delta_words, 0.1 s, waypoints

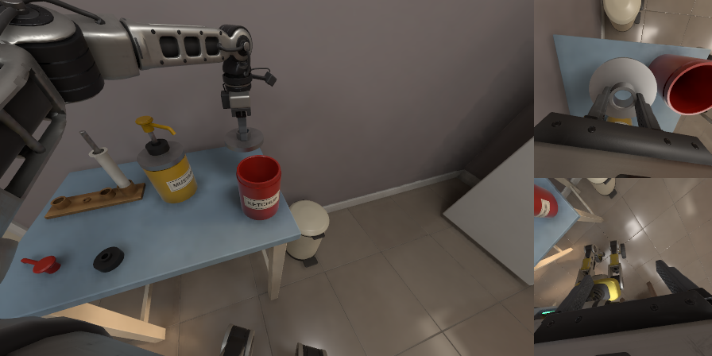R 254 70 59, 0 100 0, 99 0 -14, 110. L -70 267 470, 0 100 0, 15 0 -99, 42. Base. Camera 444, 0 70 72, 100 0 0

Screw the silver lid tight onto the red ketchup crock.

R right 0 L right 19 up 62 near 44 cw 8 close 14 B500500500
